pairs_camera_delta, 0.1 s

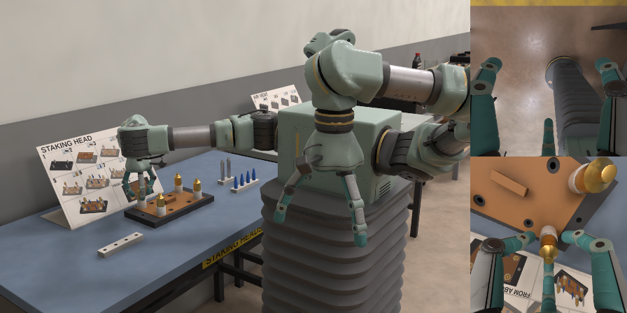R -331 131 1689, 2 95 30, -67 24 -71, 46, tips 0 -31 146, 27 15 146, -27 16 146. L 155 100 786, 2 95 30, -99 -2 14, 142, tips 0 82 147, 71 -41 147, -71 -41 147. Base. Camera 698, -2 -95 -30

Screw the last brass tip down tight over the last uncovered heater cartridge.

R: position x=+0 y=+0 z=+0 rotation rx=-0.5 ry=-36.3 rz=-11.3 grip=-1 thumb thumb_x=+0 thumb_y=+0 thumb_z=+0 index index_x=+0 index_y=+0 index_z=+0 middle middle_x=+1 middle_y=+0 middle_z=+0 | L: position x=+0 y=+0 z=+0 rotation rx=+0.0 ry=+0.0 rz=+0.1 | base forward=+0 left=+0 turn_left=+0.0
